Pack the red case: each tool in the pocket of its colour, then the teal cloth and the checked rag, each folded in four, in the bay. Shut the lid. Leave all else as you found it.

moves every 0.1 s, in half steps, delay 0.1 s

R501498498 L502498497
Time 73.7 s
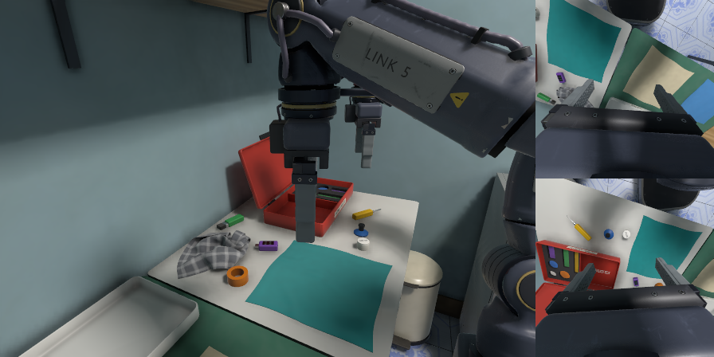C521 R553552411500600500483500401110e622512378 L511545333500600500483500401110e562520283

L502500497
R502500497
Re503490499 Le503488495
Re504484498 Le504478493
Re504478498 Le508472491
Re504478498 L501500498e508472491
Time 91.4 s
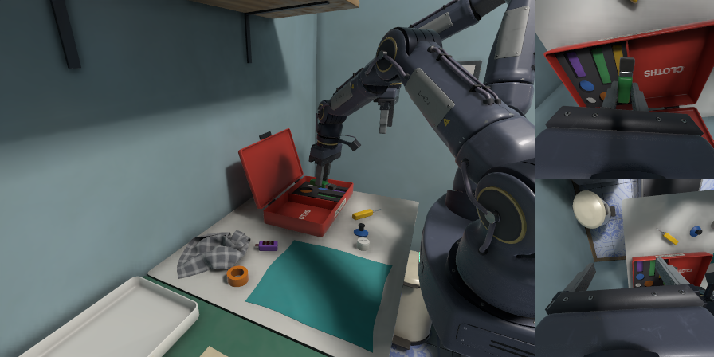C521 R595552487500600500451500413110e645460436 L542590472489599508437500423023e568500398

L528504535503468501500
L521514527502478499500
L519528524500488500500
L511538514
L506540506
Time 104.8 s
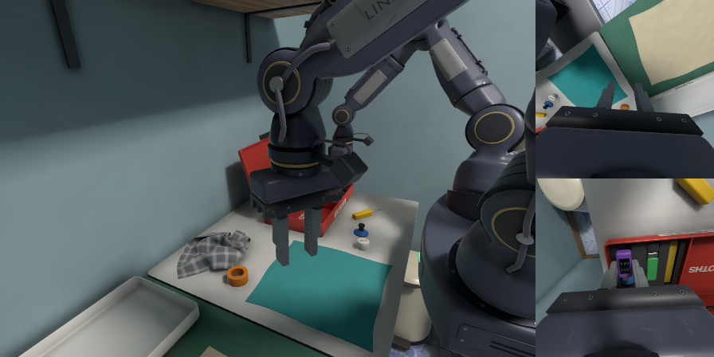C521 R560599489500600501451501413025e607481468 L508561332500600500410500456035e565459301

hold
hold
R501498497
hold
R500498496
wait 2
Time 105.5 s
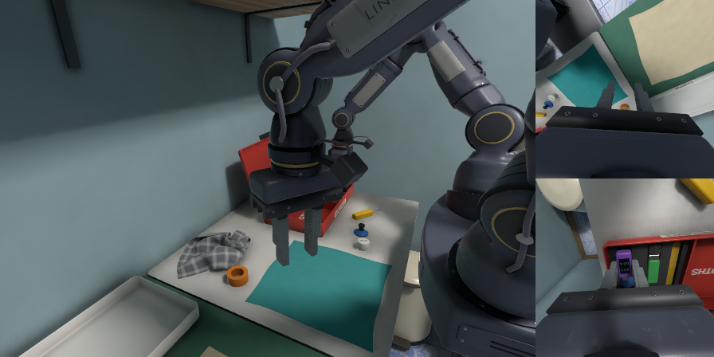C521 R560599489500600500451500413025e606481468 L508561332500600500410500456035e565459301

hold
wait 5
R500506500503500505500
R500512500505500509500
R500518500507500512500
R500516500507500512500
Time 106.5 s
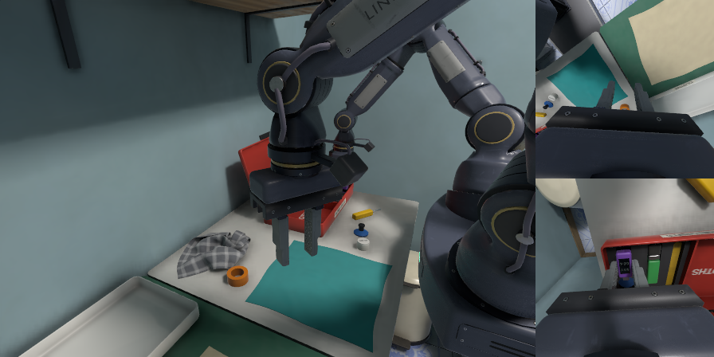C521 R560602489495600503451501413025e607481468 L508561332500600500410500456035e565459301

R502512499
R502506499
R503504498
hold
R504500495
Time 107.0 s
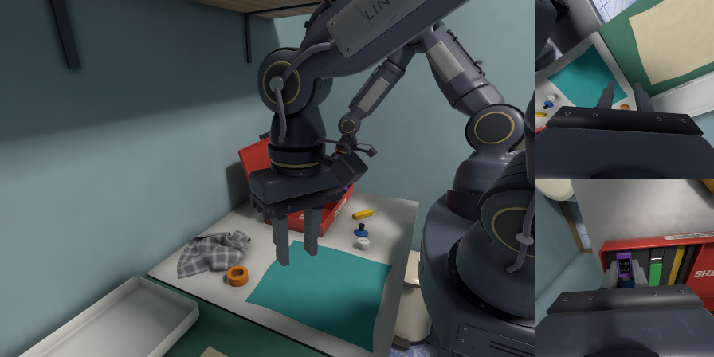C521 R560604489492600505451500413025e606481469 L508561332500600500410500456035e565459301

R503500498499500498500
R502504499496500493500
R502508499494500490500
R502508499494500490500
R502506499495500491500
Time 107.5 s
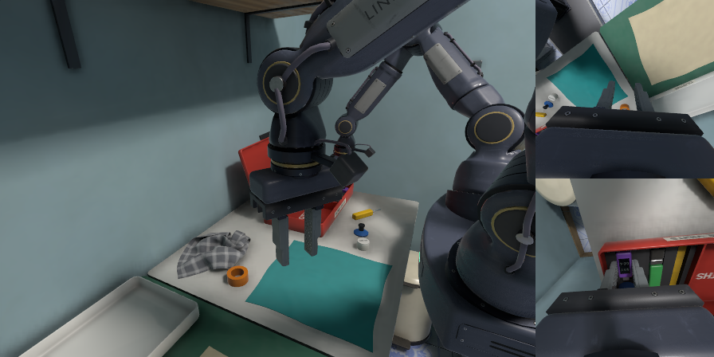C521 R560605489498600502451500413025e604483470 L508561332500600500410500456035e565459301

hold
hold
hold
R502502499500500500512
hold
hold
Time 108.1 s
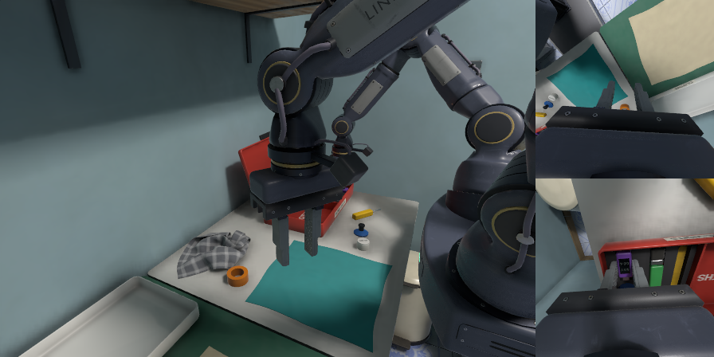C521 R560605489500600500451500413025e604484470 L508561332500600500410500456035e565459301

R502502499
hold
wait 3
R502476499
R501450497500500500511
R503436485500496500500
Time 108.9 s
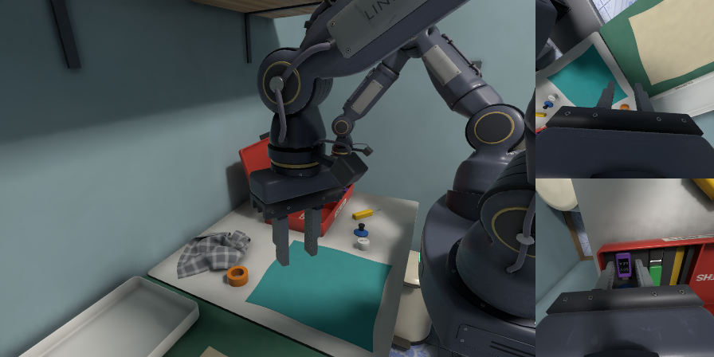C521 R560603489500600500451500413037e606481469 L507561332500600500410500456035e565459301

R507442473500492500500
R508460467500480500500
R508480467500468500500
R508492463500462500500
R510496457500462500500
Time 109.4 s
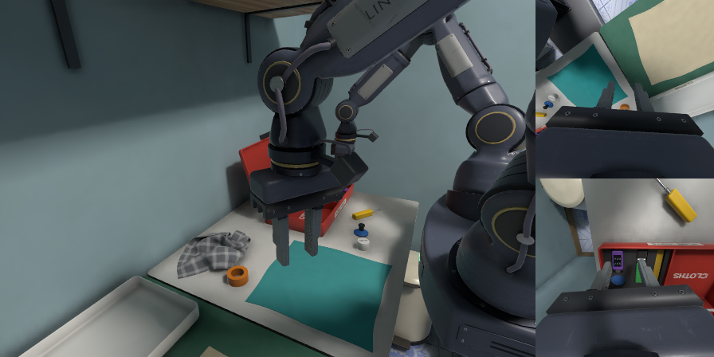C521 R562593482500600500466500406048e611475464 L508561332500600500410500456035e565459301

R510498450500462500500
R512500449500460500500
R513500448500462500500
R513500448500462500500
R513498451500462500500e509496495
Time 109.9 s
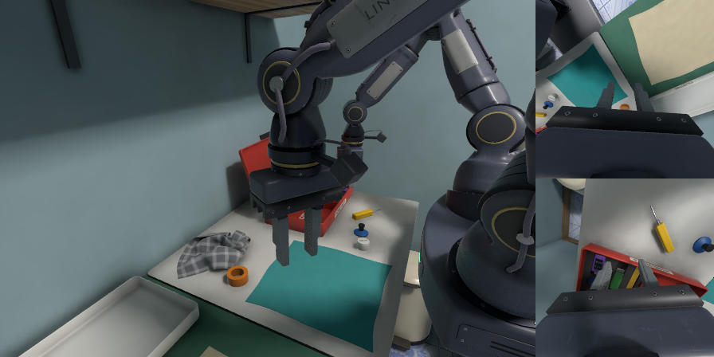C521 R565592469500600500499500400048e613472461 L508561332500600500410500456035e565459301

R510500454500462500500
R509500460500462500500
R509502460500462500500
R511506456500468500500
R512512449500474500500
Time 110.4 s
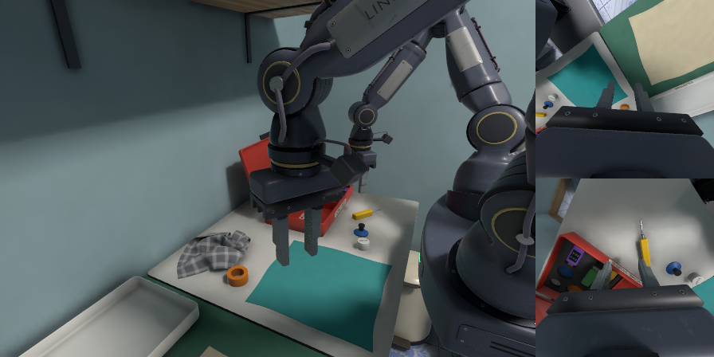C521 R567593459500600501533501405048e614471460 L508561332500600500410500456035e565459301

R512520449498484501500
R512524453
R508518470
hold
hold
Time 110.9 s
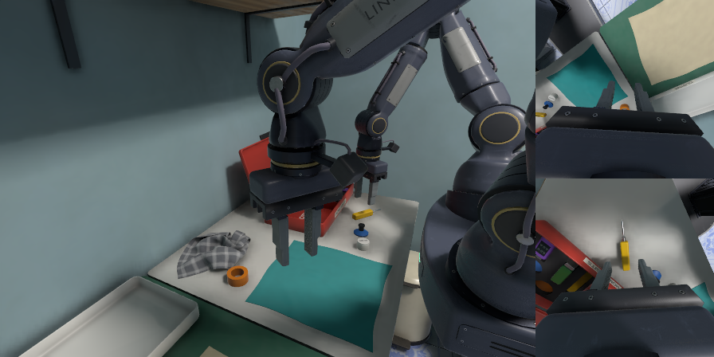C521 R569597448500600500542500409048e609472459 L508561332500600500410500456035e565459301

hold
hold
hold
R501500502
hold
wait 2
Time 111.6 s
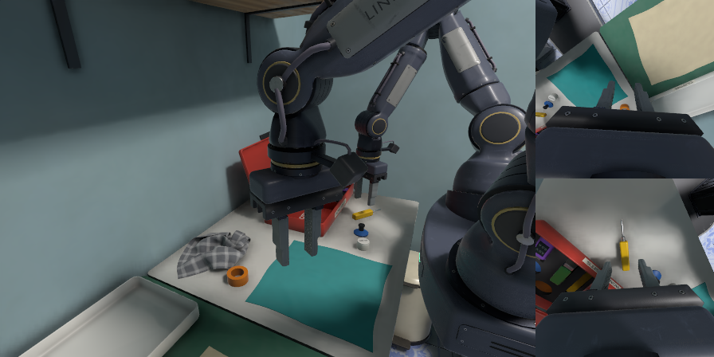C521 R569598449500600500541500409048e609472459 L508561332500600500410500456035e565459301

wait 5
R502516499
R502534499
R502542499
R502536499
R502530499
R502528499
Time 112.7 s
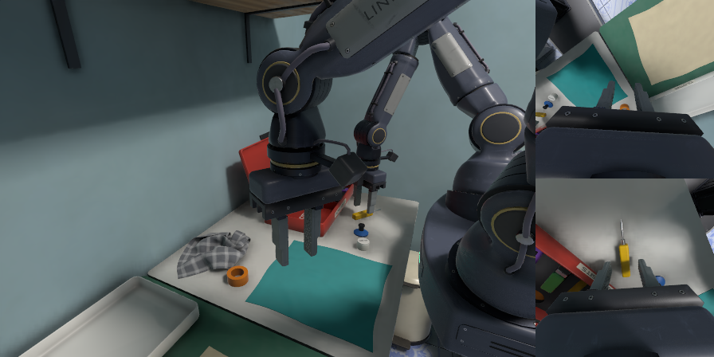C521 R569606449500600500541500409048e600477461 L508561332500600500410500456035e565459300

R502516499
hold
hold
R503500501502500499460
R503500501502500499460
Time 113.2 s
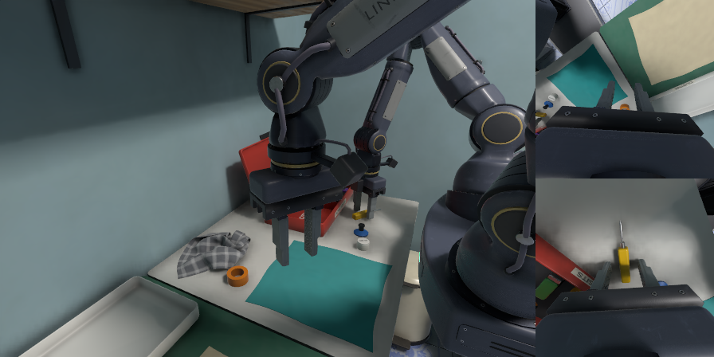C521 R569609449500600500541500409048e598478461 L508561332500600500410500456035e565459300

R502500499500500500460
R502498499500500500460
hold
hold
hold
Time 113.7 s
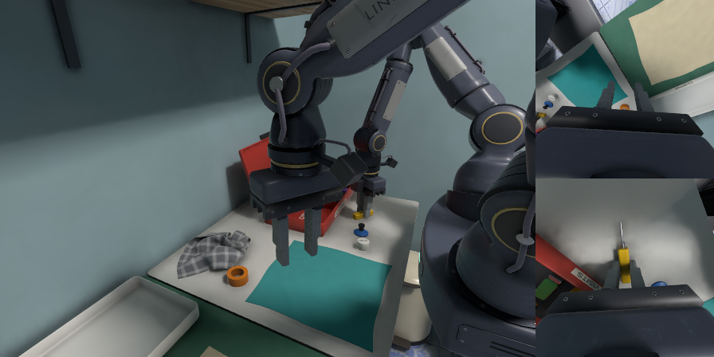C521 R569609449500600501541500409017e597478460 L508561332500600500410500456035e565459300

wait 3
R502474499
R500446500
R494422506
R489420509498502501500
R482440513498512501500
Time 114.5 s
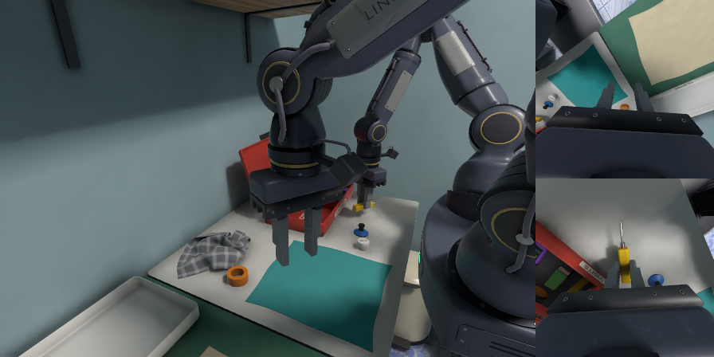C521 R568597449500600501541501409017e610471458 L508561332500600500410500456035e565459300

R475466517500524500500
R468484524500534500500
R465492528500538500500
R463496531500538500500
R459498533500538500500
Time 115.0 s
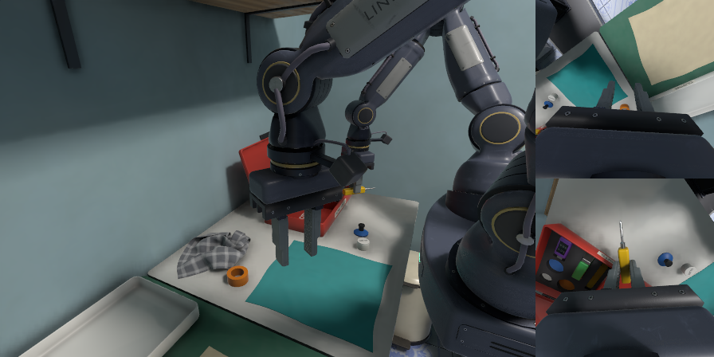C521 R561591455500600500517500402017e609472458 L507561332500600500410500456035e565459301

R458498534501538502500
R457498533501538502500
R457498533500538500500
R458500534500538500500
R458500534501538502500e472520512
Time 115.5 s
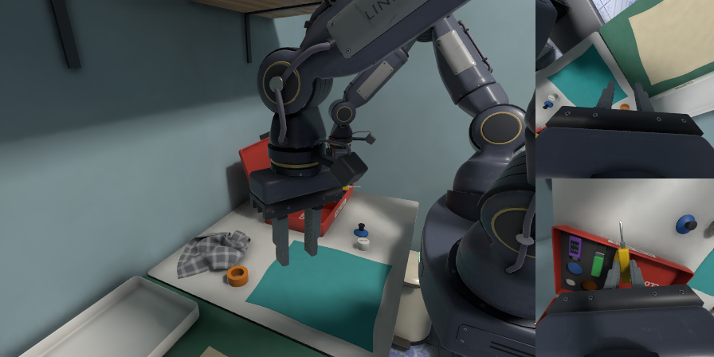C521 R549590463500600500484500401017e602475460 L508561332500600500410500456035e565459300

R459498533501538502500e474520511
R467500527500536500500
R473504521500532500500
R478516518501522502500
R480528514501514502500
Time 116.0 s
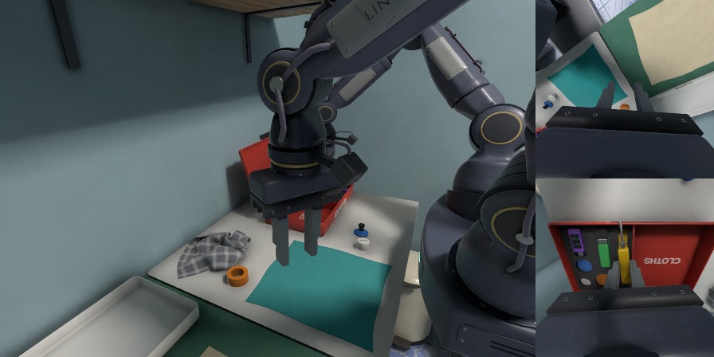C521 R540591470500600500454500411017e596480462 L508561332500600500410500456035e565459300

R487538510
R494540506
R501526502
hold
hold
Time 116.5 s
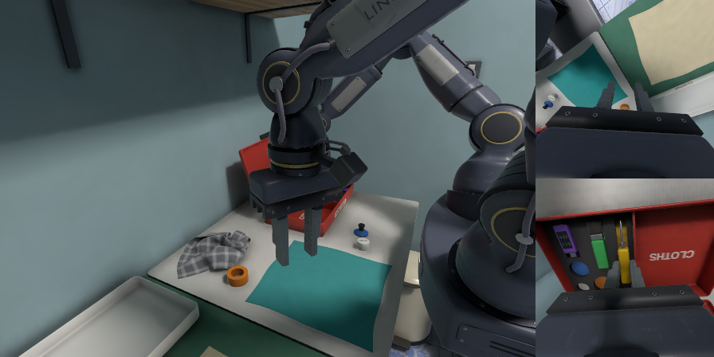C521 R537600472500600500451500413017e591484463 L508561332500600500410500456035e565459300

hold
hold
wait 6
R503504501498500497500
R504510502497500495500
R504516502496500493500
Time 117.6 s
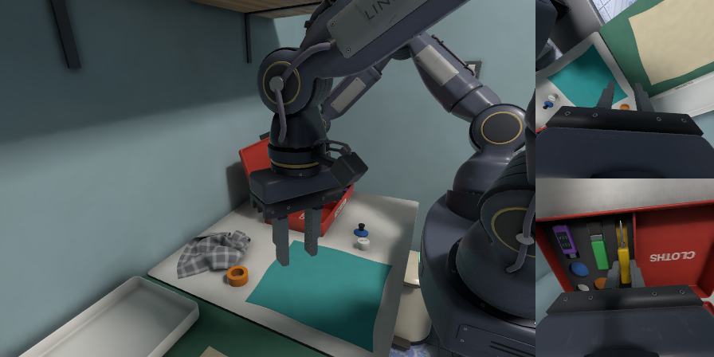C521 R538601473502600499451500413017e590485464 L508561332500600500410500456035e565459300

R504516500497500495500
R503514498498500497500
R502508499
R500504500
R499500503
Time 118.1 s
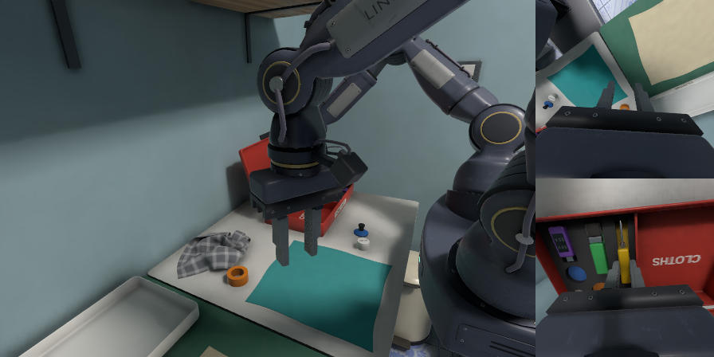C521 R538604473504600498451500413017e588488465 L508561332500600500410500456035e565459300

R499500503
R498500501501500502500
R500504500502500503500
R500506500504500507500
R502508499504500507500
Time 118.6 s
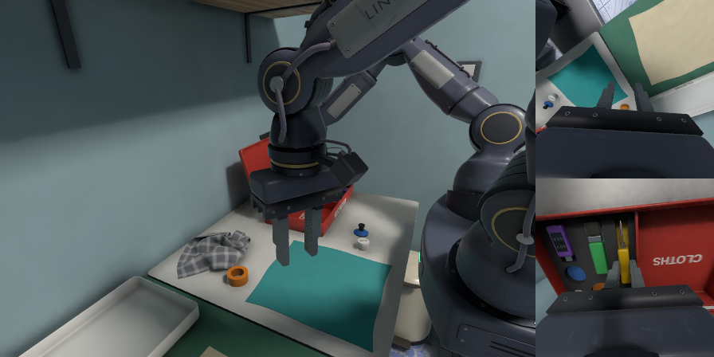C521 R538605473502600499451500413017e588488465 L508561332500600500410500456035e565459301

R502506499503500505500
hold
hold
R502502499500500500510
R502502499500500500504
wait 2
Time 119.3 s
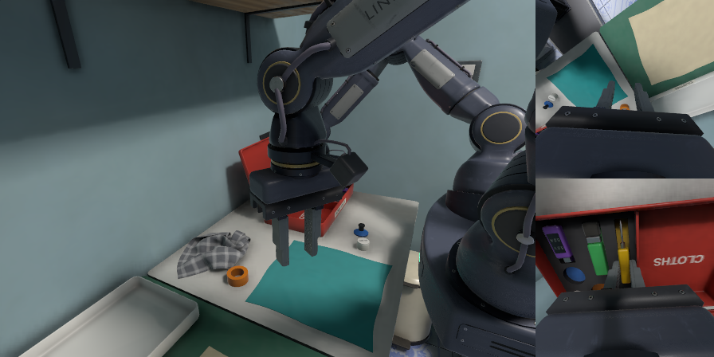C521 R538605473500600500451500413019e589488465 L508561332500600500410500456035e565459301

hold
hold
hold
hold
R503478498
R504452495500500500523
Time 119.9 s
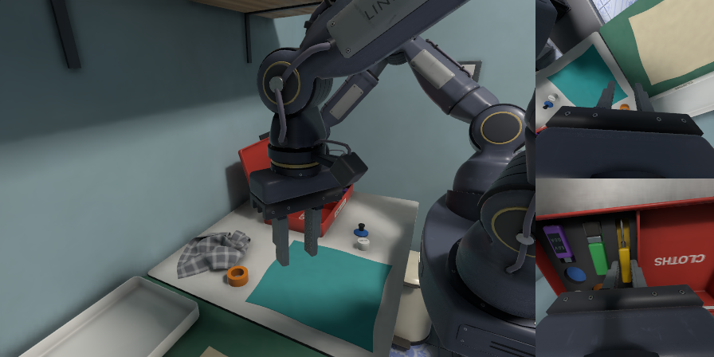C521 R538604473500600500451500413021e589487464 L507561332500600500410500456035e565459301

R510434482
R520438463
R530458436
R538480415
R545494404
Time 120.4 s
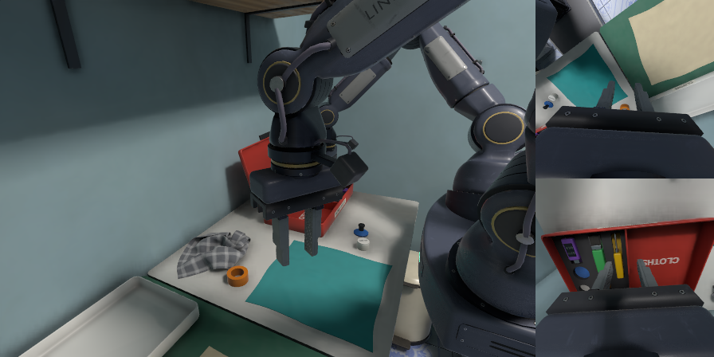C521 R543592461500600500451500413044e596476457 L508561332500600500410500456035e565459300

R549498402
R548500404
R545500404
R545504406e499482463
R544508409e492488463
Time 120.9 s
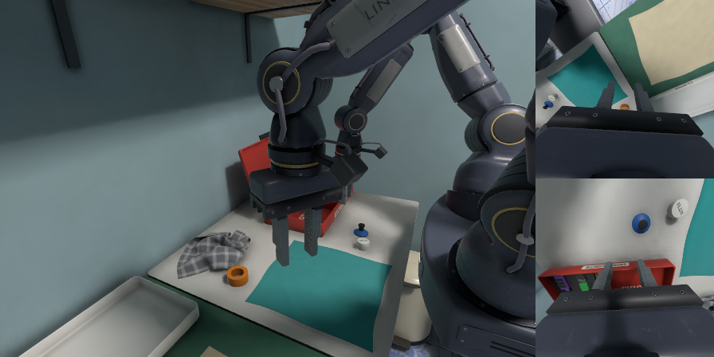C521 R555593437500600500451500413044e598469447 L508561332500600500410500456035e565459301

R535514426e483494468
R526516445e477498472
R514512473e483502487
R507504491
hold
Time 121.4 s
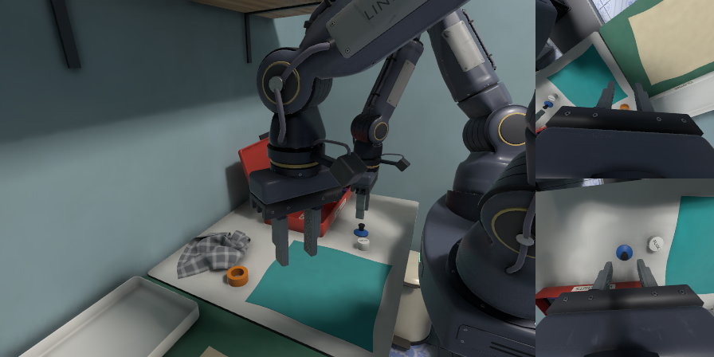C521 R560596425500600500451500413044e594468441 L507561332500600500410500456035e565459301

hold
hold
hold
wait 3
R503518501
R503534501
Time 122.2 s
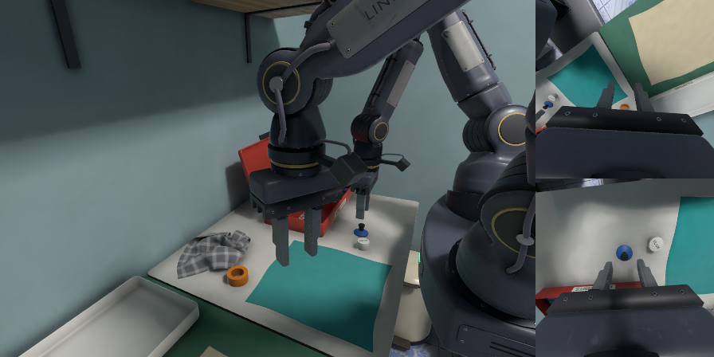C521 R560597425500600500451500413044e593469441 L508561332500600500410500456035e565459300

R503540501
R501536502
R502532499
R502528499
R502516499
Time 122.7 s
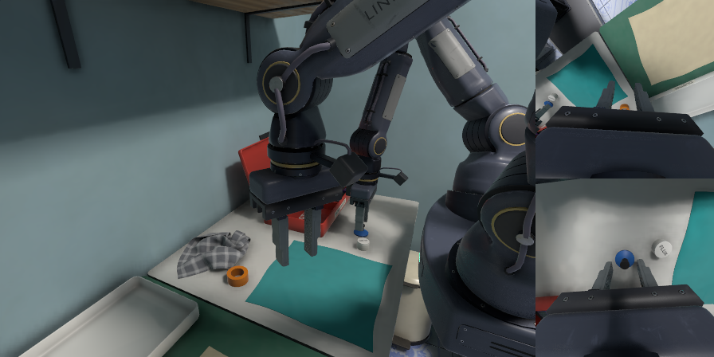C521 R560606425500600500451500413044e584474438 L508561332500600500410500456035e565459300

R503506501
hold
R503500501500500500460
R503500501500500500460
R502500499500500500460
R502498499
R502498499500500500463
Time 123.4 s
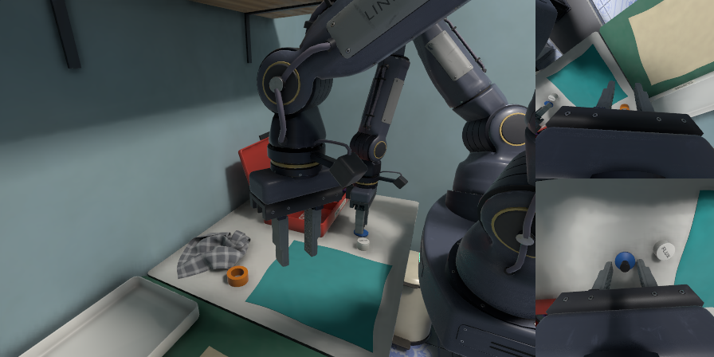C521 R561607425500600500451500413030e583474438 L508561332500600500410500456035e565459300

hold
hold
hold
hold
hold
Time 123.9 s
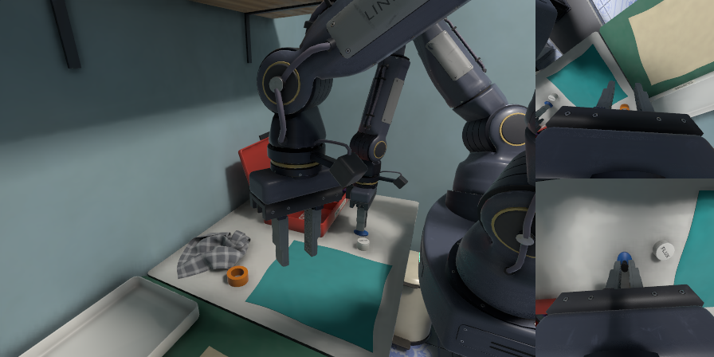C521 R561607425500600500451500413011e583474438 L508561332500600500410500456035e565459300

hold
R503474501
R501448502
R499428510
R498428524
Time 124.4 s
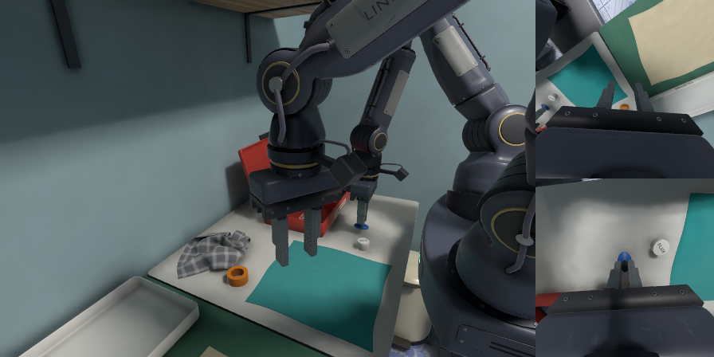C521 R560598426500600500451500413011e592470441 L508561332500600500410500456035e565459300

R492446553
R487470580
R483488601
R483496605
R483498610
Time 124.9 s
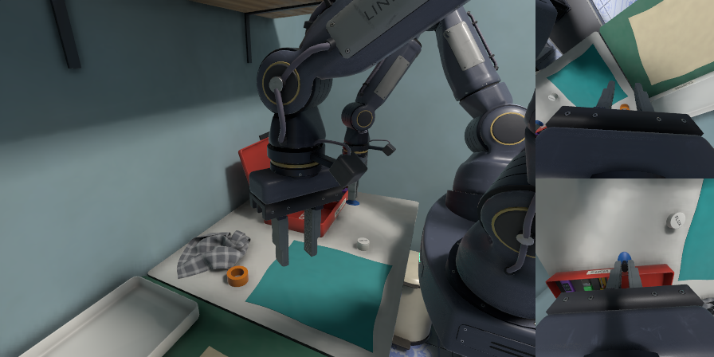C521 R556590446500600500451500413011e603469451 L507561332500600500410500456035e565459301

R481498606
R481498606
R483500605
R482500608
R482498608
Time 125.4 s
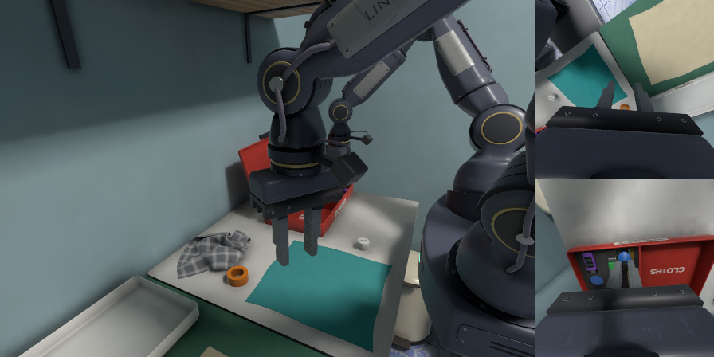C521 R551590473500600500451500413011e604475461 L508561332500600500410500456035e565459300

R482498603
R484500598
R486510578
R491520556
R497532530
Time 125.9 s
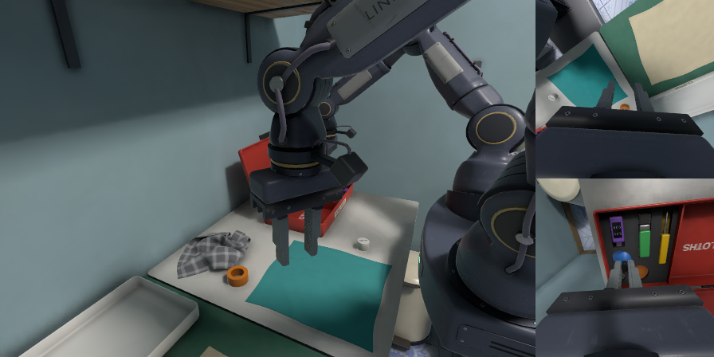C521 R547593496500600500451500413011e601484469 L508561332500600500410500456035e565459300

R498534513e491526519
R501524502
R500508500
hold
hold
hold
